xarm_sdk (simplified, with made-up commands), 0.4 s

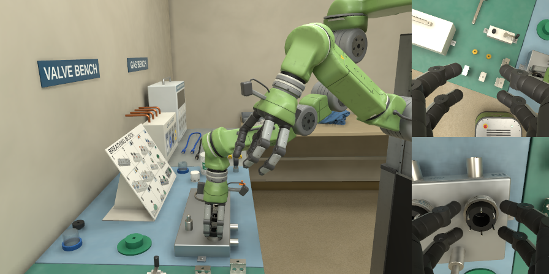R 593 -33 921, 8 1 -100, 33 94 4, 45, tips 19 -30 146, 18 31 146, -18 30 147, -18 -31 146. L 572 197 1200, 49 0 -87, 0 -100 0, 44, tips 18 30 146, 18 -30 147, -18 -30 147, -18 30 147. Base. Camera 797 769 1407, -22 -94 -25, -97 24 -3
right.set_servo_cartesian([592.7, -33.5, 921.1, 177.9, 4.1, 160.5])
right.set_gripper_position(301)
right.move_thumb(18.7, -29.8, 146.1)
right.move_index(18.4, 30.9, 146.1)
right.move_middle(-18.4, 30.2, 146.6)
right.move_ring(-18.4, -30.9, 146.4)
left.set_servo_cartesian([571.9, 197.4, 1199.8, 179.9, -29.1, -0.1])
left.set_gripper_position(294)
left.move_thumb(18.3, 29.9, 146.4)
left.move_index(18.4, -29.8, 146.5)
left.move_middle(-18.4, -29.8, 146.8)
left.move_ring(-18.4, 29.8, 146.7)
base.move(0.0, 0.0, 0.0)

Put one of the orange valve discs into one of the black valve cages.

right.set_servo_cartesian([616.9, -76.2, 961.0, 176.5, 6.1, 143.7])
right.set_gripper_position(298)
right.move_thumb(18.7, -30.8, 146.1)
right.move_index(18.4, 30.1, 146.1)
right.move_middle(-18.4, 30.6, 146.7)
right.move_ring(-18.4, -30.9, 146.2)
left.set_servo_cartesian([572.0, 197.4, 1199.8, 180.0, -29.0, -0.1])
left.set_gripper_position(293)
left.move_thumb(18.3, 29.4, 146.7)
left.move_middle(-18.4, -30.2, 146.9)
